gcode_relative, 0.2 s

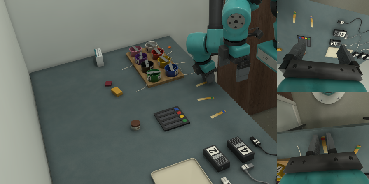R 486 -99 822, -26 -2 -96, -6 100 0, 23. L 554 182 1048, 0 0 -100, 0 100 0, 94. Camera 1116 1032 1712, -22 -78 -59, -94 34 -10

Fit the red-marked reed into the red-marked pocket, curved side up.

T1 G91 G1 X0.0 Y-0.1 Z-2.4
